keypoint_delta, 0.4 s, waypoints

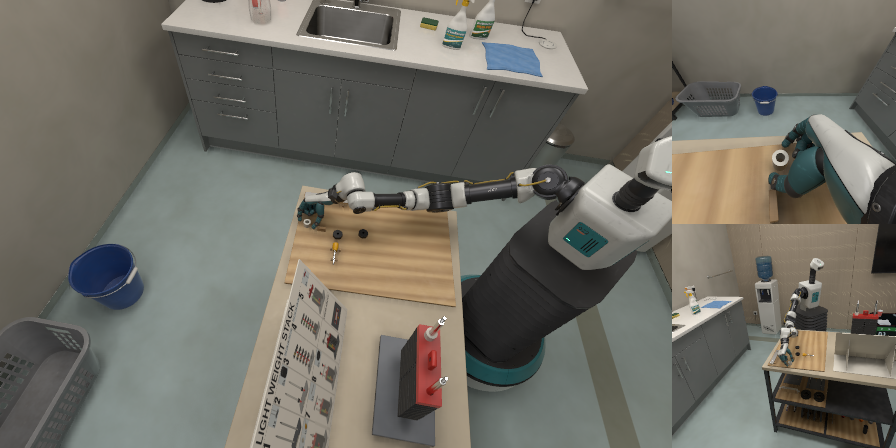R -31 1023 766, -28 85 -45, -85 0 53, 28, tips 15 17 124, 15 76 126, 6 43 74, -10 40 66, -21 39 59. Base. Camera 1048, 6 80 60, 100 -7 0

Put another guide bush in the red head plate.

R501500500492501505507501496t500506500i500493500m500500500r500500499l500500500 B500500500
